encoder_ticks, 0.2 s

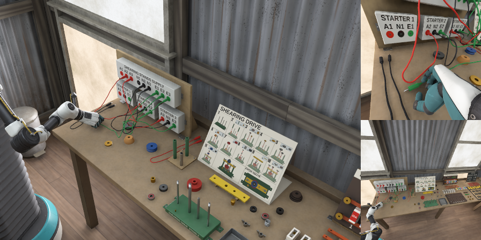R joints -23 41 107 -3 -53 108, 387 -467 6, 45 18 -87, 36 -93 0, 16, tips 17 25 107, 17 69 108, 6 43 74, -10 40 66, -21 39 60. Torso joints 397. Base. Camera -1045 -1499 1271, 76 28 -59, 34 -94 0
1789,2519,3264,2009,1448,3273,16,17,25,107,17,69,108,6,43,74,-10,40,66,-21,39,60,397,0,0,2048

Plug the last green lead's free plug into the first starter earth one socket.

1845,2462,3230,2000,1442,3211,16,17,25,107,17,69,108,6,43,74,-10,40,66,-21,39,60,397,0,0,2048
